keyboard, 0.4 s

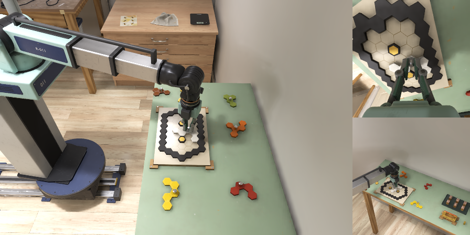R 49 708 635, 0 100 0, 92 0 -40, 13. Base. Camera 1606, 0 72 70, 100 0 0

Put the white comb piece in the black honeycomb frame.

> z19
